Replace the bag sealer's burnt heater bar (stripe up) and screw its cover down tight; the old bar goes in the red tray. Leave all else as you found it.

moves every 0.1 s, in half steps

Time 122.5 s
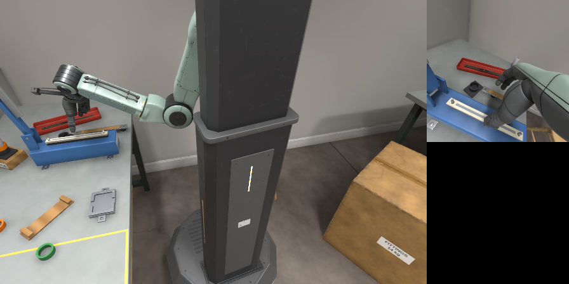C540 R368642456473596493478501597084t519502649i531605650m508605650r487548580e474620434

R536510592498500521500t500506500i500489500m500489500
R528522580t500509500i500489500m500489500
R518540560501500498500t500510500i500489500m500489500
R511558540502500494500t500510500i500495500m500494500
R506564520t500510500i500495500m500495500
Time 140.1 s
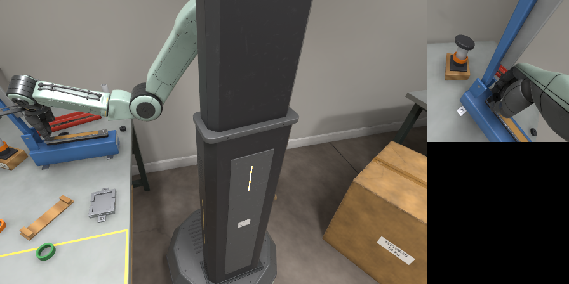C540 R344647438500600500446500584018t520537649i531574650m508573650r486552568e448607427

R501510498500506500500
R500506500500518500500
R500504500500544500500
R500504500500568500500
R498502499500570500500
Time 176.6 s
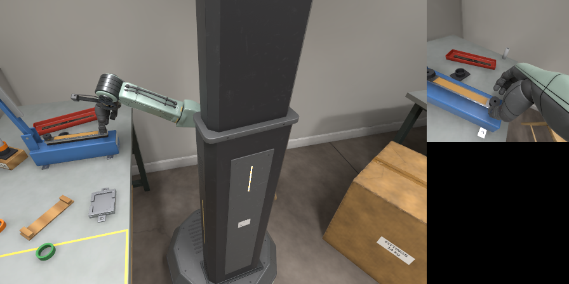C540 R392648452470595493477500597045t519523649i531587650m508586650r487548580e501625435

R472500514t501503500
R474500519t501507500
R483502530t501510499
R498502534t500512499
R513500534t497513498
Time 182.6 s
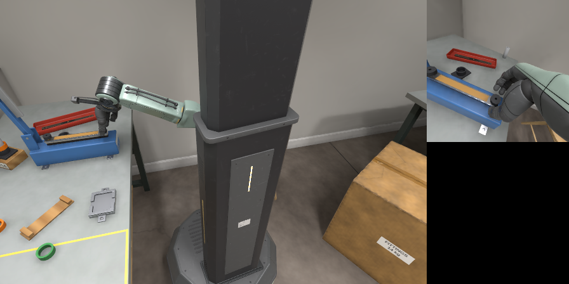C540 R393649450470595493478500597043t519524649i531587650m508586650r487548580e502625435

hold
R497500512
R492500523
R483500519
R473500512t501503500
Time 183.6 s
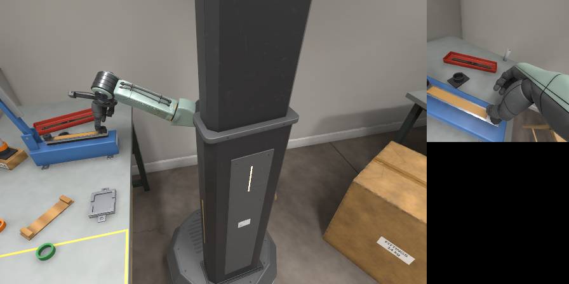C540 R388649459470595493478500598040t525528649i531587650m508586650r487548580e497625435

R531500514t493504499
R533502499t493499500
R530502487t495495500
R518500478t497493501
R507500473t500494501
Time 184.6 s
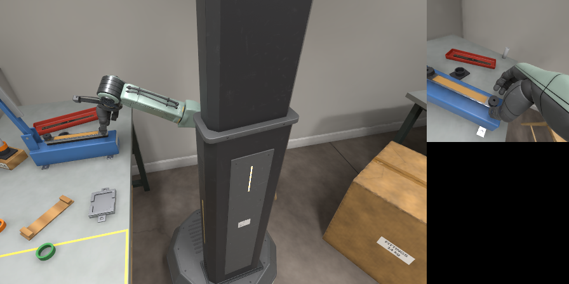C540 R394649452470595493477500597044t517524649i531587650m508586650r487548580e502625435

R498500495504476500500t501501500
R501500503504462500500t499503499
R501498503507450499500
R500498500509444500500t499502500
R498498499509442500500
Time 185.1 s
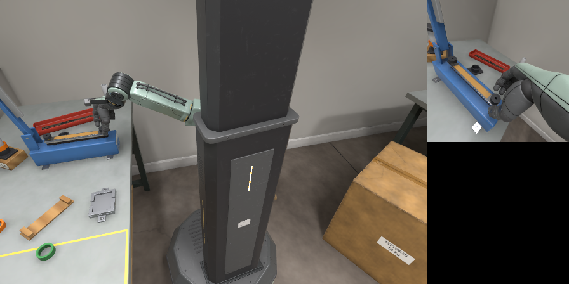C540 R393649450475596488441495581042t520525648i531587650m508586650r487548580e510625435

R499500502509444500500
R499500502508446501500
R500500500508446501500
R498498499509446500500
R498500499509444500500
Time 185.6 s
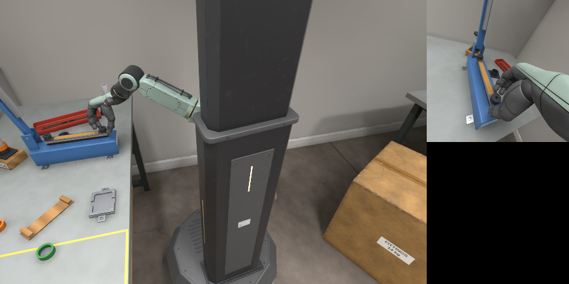C540 R393649450483597486408490539042t520525649i531587650m508586650r487548580e512625434

R497500501509442500500
R497500501509444500500
R498500499510444498500
R498500499510442498500
R498500499509442500500
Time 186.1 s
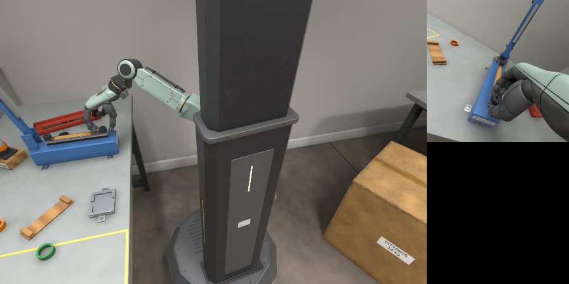C540 R393649450492599488402490484042t520525649i531587650m508586650r487548580e502625436

R498500499509444500500
R498498499510444498500
R499498497510442498500
R499500497510442498500
R500500500510444498500
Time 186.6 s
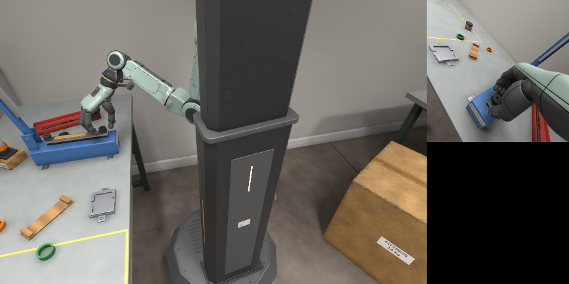C540 R393649449497600494425494434042t520525649i531587650m508586650r487548580e487623443

R500500500508444497500
R499500497508454497500
R499500497505468498500
R501500498503482499500
hold
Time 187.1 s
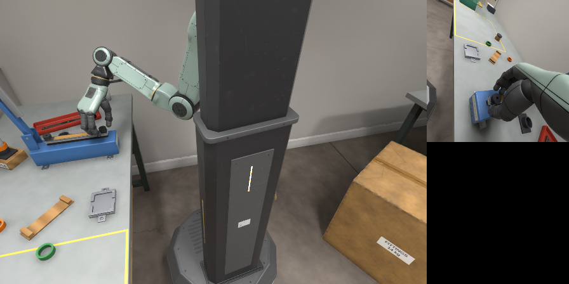C540 R393649449500600500455500411042t520525649i531587650m508586650r487548580e477620447

hold
R500500500500502500500t500501500i500499500m500498500
R500500500500504500500t500505500i500496500m500494500
R500500500500506500500i500495500
R500500500500506500500t500505500i500495500m500494500
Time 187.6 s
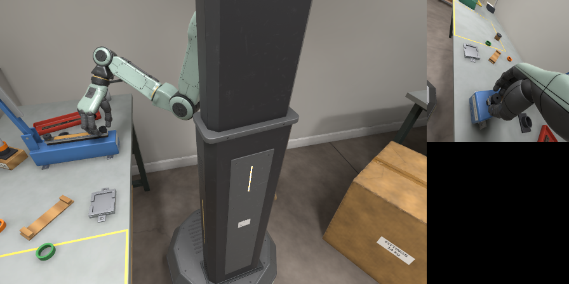C540 R393649449500600500453500412034t520529649i531583650m508582650r487548580e477621447

R500500500500504500500t500505500i500495500m500494500
R500500500500504500500t500505500i500495500m500494500
R500500500500504500500t500505500i500495500m500494500
R500500500500504500500t500505500i500495500m500494500
R500500500500506500500t500499500i500495500m500499499
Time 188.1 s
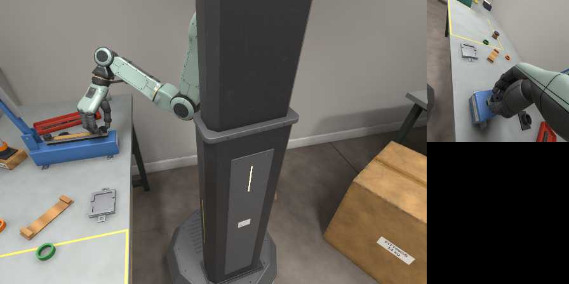C540 R393649449500600500450500414023t520534649i531577650m508575651r487548580e478621447

R500500500500508500500i500495500m500499499
R500500500500520500500t500503499i500499500m500497499
R502500501500538500500t501516496i499496498m499491497r500501498
R502500501500558500500t502527492i498491496m499487495r500500496
R502500501500574500500t504533488i498486495m499482492
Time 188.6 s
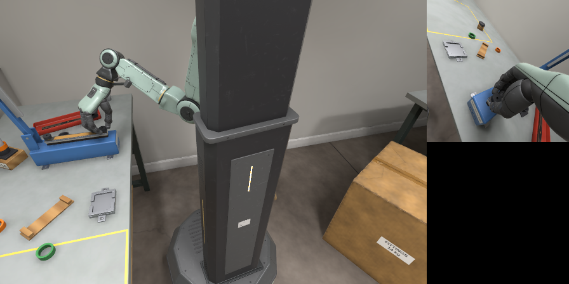C540 R393649449500600500426500433018t518536649i530573649m508574651r487549578e486623443

R500500500500576500500t505531489r500500496
R499498502502566501500i498488496r500500497
R499498502502540501500t511529489r500500497
Rt512529489m498481491r500501497
R498498504500504500500
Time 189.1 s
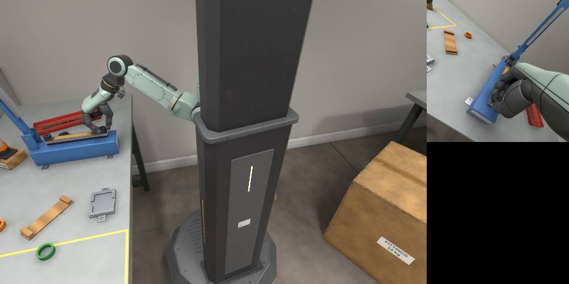C540 R393649449500600500404500473015t513538648i531570649m509575651r487548573e496625438

Rt513529489r500501497
hold
R499498502500502500500t514529490r500501497
R499498502500518500500
R500498500500540500500
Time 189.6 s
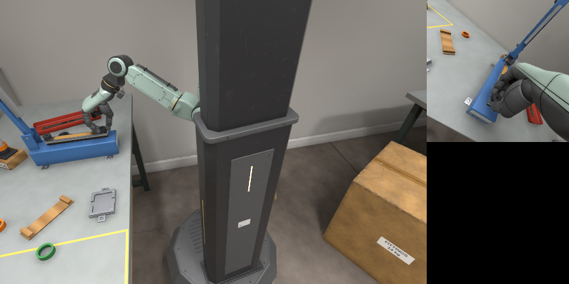C540 R393649449500600500403500477016t518538648i532572649m508573650r486550569e497625437

R500498500500550500500t510530489i497487495m499483492r500501499
R500500500502548501500
R500498500502530501500
hold
hold
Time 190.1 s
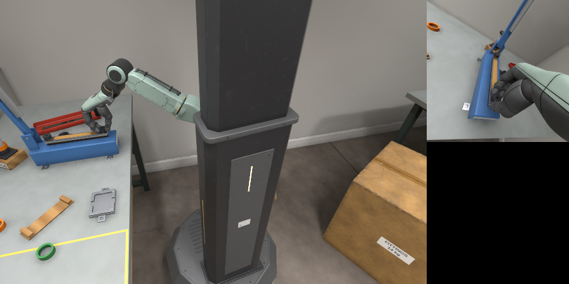C540 R393649449500600500401500511016t517537648i532571649m509573650r486551568e501625436

R500498500500522500500
R500500500500544500500t512536485i496484494m498479490
R500500500500554500500t513538484
R500498500500562500500i496484493m498478489
R499498502500560500500t515538483
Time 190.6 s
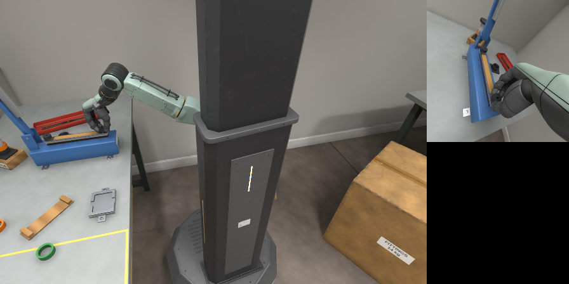C540 R393649449500600500412500548015t516538648i532571649m509574651r486551568e501625435

R499498502500550500500
R502498501500532500500
R502498501500514500500
R501498503t518538483m496476488
hold
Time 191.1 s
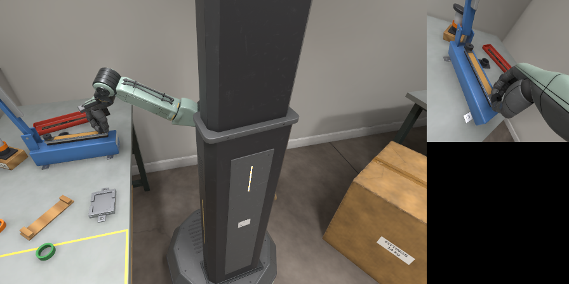C540 R393649449499600500426499567015t515538648i532570649m510574651r486551568e498625435

Rt517533487i496486494m497480490
Rt507514496i498494498m500492497
R501498503498498499500t500499500i500499500m503501500
Ri500501500m503502500
R501500503500498500500t500499500m501502500
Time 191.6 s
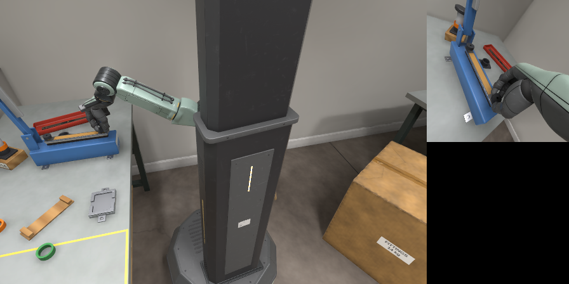C540 R393649449500600500425500566018t514536648i533571649m509575651r486551568e498625435

R501500503501496498500i499501500m501501500
R502498501501496498500t501499500i499502500m501502500
R502492501500496500500t502495500i499506500m501506500r500499502
R502482501t504491500i499512500m499510499r500499506
R504464502498500504500t504490500i498516500m498510499r500497508
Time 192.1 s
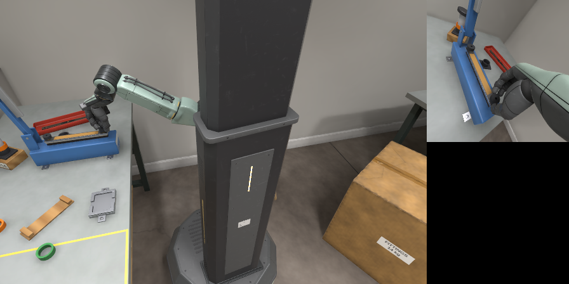C540 R393647449500600500423500564030t516531648i532579649m510581650r487550570e498625435

R508448501498502506500i499511500r500498508
R520436504495502515500i499503500r500499506
R532430507493504525500r500500504
R540432509494506530500
R540436509493504532500
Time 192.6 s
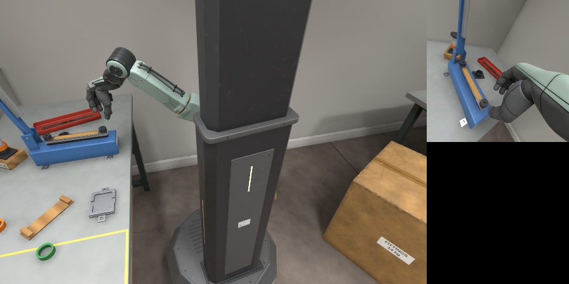C540 R398630451482598496426489567044t519524648i531588649m508588650r487548579e505625435

R532450507493504525500
R520468504495504515500
R508486501497502507500
R502496501
hold
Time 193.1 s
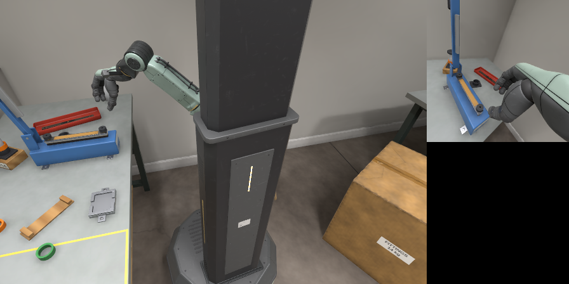C540 R403621452468594492430482569044t519524648i531587649m508588650r487548579e514625435

hold
hold
hold
R500502500
hold
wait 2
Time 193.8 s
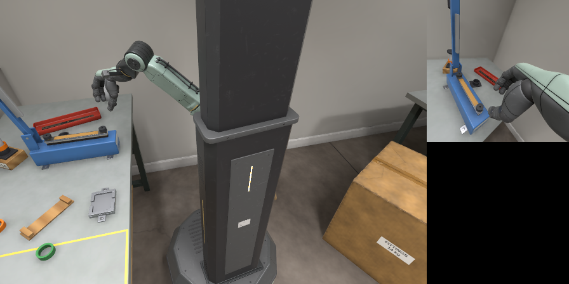C540 R403622452468595493430482569044t519524648i531587649m508588650r487548579e515625435

hold
hold
hold
hold
hold
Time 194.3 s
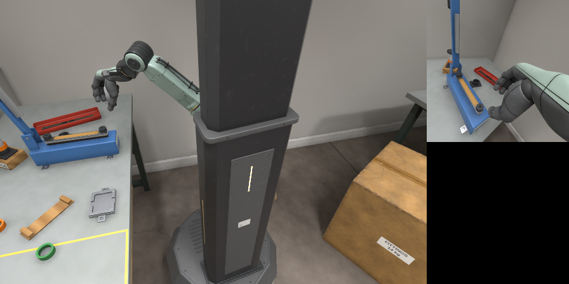C540 R403622452468595493430482569044t519524648i531587649m508588650r487548579e515625435

done
